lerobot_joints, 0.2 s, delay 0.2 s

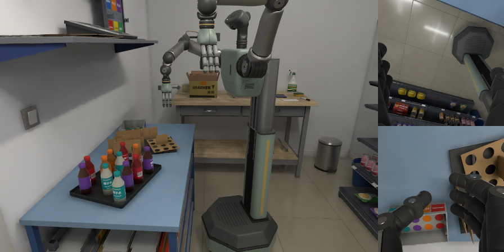R joints 120 41 -125 113 -65 15 74, 492 -216 236, 1 5 -100, 8 100 5, 23, tips 0 -21 144, 23 19 146, 0 19 146, -23 19 146. L joints 3 146 5 101 -84 56 -165, 383 452 543, 0 0 -100, 0 -100 0, 126, tips 0 76 145, 23 -74 147, 0 -74 147, -23 -74 147. Torso joints 839. Base. Camera 636 1439 636, -17 -93 -32, -98 18 -1
{"right_j1.pos": 119.7, "right_j2.pos": 40.7, "right_j3.pos": -124.6, "right_j4.pos": 113.3, "right_j5.pos": -65.4, "right_j6.pos": 15.2, "right_j7.pos": 74.1, "right_grip.pos": 18, "right_thumb_x.pos": 0.0, "right_thumb_y.pos": -21.3, "right_thumb_z.pos": 143.7, "right_index_x.pos": 23.0, "right_index_y.pos": 18.9, "right_index_z.pos": 145.8, "right_middle_x.pos": 0.0, "right_middle_y.pos": 18.9, "right_middle_z.pos": 145.8, "right_ring_x.pos": -23.0, "right_ring_y.pos": 18.9, "right_ring_z.pos": 145.8, "left_j1.pos": 3.1, "left_j2.pos": 146.2, "left_j3.pos": 5.3, "left_j4.pos": 100.8, "left_j5.pos": -84.3, "left_j6.pos": 56.4, "left_j7.pos": -164.9, "left_grip.pos": 100, "left_thumb_x.pos": 0.0, "left_thumb_y.pos": 75.7, "left_thumb_z.pos": 144.9, "left_index_x.pos": 23.0, "left_index_y.pos": -74.1, "left_index_z.pos": 146.5, "left_middle_x.pos": 0.0, "left_middle_y.pos": -74.1, "left_middle_z.pos": 146.5, "left_ring_x.pos": -23.0, "left_ring_y.pos": -74.1, "left_ring_z.pos": 146.5, "t1.pos": 839.1, "forward.pos": 0.0, "left.pos": 0.0, "turn_left.pos": 0.0}

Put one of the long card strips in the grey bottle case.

{"right_j1.pos": 120.0, "right_j2.pos": 41.0, "right_j3.pos": -124.5, "right_j4.pos": 114.1, "right_j5.pos": -65.6, "right_j6.pos": 15.0, "right_j7.pos": 74.5, "right_grip.pos": 15, "right_thumb_x.pos": 0.0, "right_thumb_y.pos": -22.3, "right_thumb_z.pos": 145.1, "right_index_x.pos": 23.0, "right_index_y.pos": 20.9, "right_index_z.pos": 147.0, "right_middle_x.pos": 0.0, "right_middle_y.pos": 20.9, "right_middle_z.pos": 147.0, "right_ring_x.pos": -23.0, "right_ring_y.pos": 20.9, "right_ring_z.pos": 147.0, "left_j1.pos": 4.1, "left_j2.pos": 146.1, "left_j3.pos": 5.2, "left_j4.pos": 101.4, "left_j5.pos": -84.6, "left_j6.pos": 56.5, "left_j7.pos": -164.8, "left_grip.pos": 100, "left_thumb_x.pos": 0.0, "left_thumb_y.pos": 75.7, "left_thumb_z.pos": 144.9, "left_index_x.pos": 23.0, "left_index_y.pos": -74.1, "left_index_z.pos": 146.5, "left_middle_x.pos": 0.0, "left_middle_y.pos": -74.1, "left_middle_z.pos": 146.5, "left_ring_x.pos": -23.0, "left_ring_y.pos": -74.1, "left_ring_z.pos": 146.5, "t1.pos": 839.0, "forward.pos": 37.3, "left.pos": 29.7, "turn_left.pos": 11.4}
